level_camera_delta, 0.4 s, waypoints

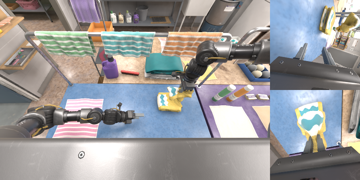R 302 571 358, 0 100 0, 1 0 100, 14. L 32 682 215, 83 52 18, 53 -85 -1, 50. Base. Head 0 58. Camera 1626, 0 85 53, 100 0 0

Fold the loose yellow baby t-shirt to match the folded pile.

R500493500500500500497 L518464530498503495500 B500500500
